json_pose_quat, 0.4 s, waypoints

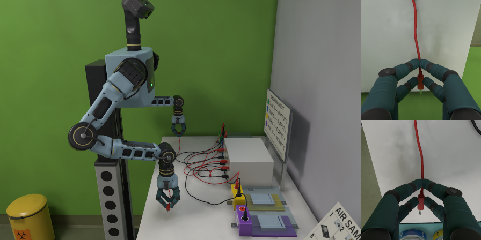R 209 -310 66, 1 1 -100, 100 1 1, 0, tips 18 -2 131, 19 7 131, -19 11 130, -19 -11 130. L 207 401 64, 0 0 -100, -100 2 0, 0, tips 18 3 130, 19 -8 131, -19 -11 130, -19 11 130. Base. Camera 323 -1250 763, -6 94 -34, 100 5 -2
{"right": {"position": [0.209, -0.310, 0.066], "rotation": [0.002, 0.705, 0.710, 0.008], "gripper": 0.000, "thumb": [0.018, -0.002, 0.131], "index": [0.019, 0.007, 0.131], "middle": [-0.019, 0.011, 0.130], "ring": [-0.019, -0.011, 0.130]}, "left": {"position": [0.207, 0.401, 0.064], "rotation": [0.000, 0.700, -0.714, -0.002], "gripper": 0.000, "thumb": [0.018, 0.003, 0.130], "index": [0.019, -0.008, 0.131], "middle": [-0.019, -0.011, 0.130], "ring": [-0.019, 0.011, 0.130]}, "base": [0.000, 0.000, 0.000]}

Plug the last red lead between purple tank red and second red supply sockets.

{"right": {"position": [0.295, -0.316, 0.114], "rotation": [0.031, 0.771, 0.598, 0.218], "thumb": [0.018, 0.029, 0.105], "index": [0.019, -0.037, 0.090], "middle": [-0.019, -0.033, 0.094], "ring": [-0.019, 0.032, 0.094]}, "left": {"position": [0.260, 0.309, 0.112], "rotation": [0.013, 0.545, -0.837, 0.043], "thumb": [0.018, -0.028, 0.106], "index": [0.019, 0.036, 0.091], "middle": [-0.019, 0.031, 0.094], "ring": [-0.019, -0.032, 0.093]}}
